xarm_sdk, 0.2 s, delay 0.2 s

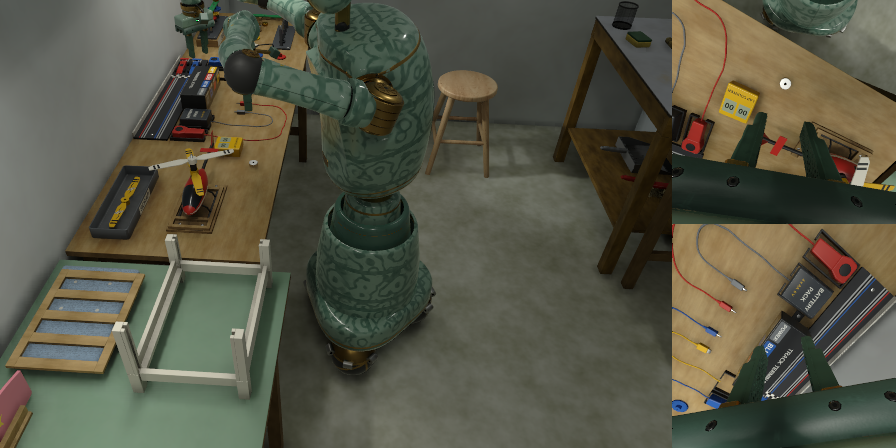R 457 -419 988, 0 0 -100, 87 49 0, 38. L 360 -88 972, 0 0 -100, 9 100 0, 38. Base. Camera 550 1364 1768, -23 -73 -65, -96 28 2
right.set_servo_cartesian([457.3, -418.7, 987.7, 179.9, 0.2, 119.3])
right.set_gripper_position(294)
left.set_servo_cartesian([360.5, -88.4, 972.0, 179.7, 0.1, 174.8])
left.set_gripper_position(290)
base.move(0.0, 0.0, 0.0)

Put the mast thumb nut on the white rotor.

right.set_servo_cartesian([457.1, -418.8, 987.9, 179.9, 0.2, 119.3])
left.set_servo_cartesian([360.0, -88.6, 914.0, 179.7, 0.2, 174.8])
base.move(-0.2, 0.0, 0.0)
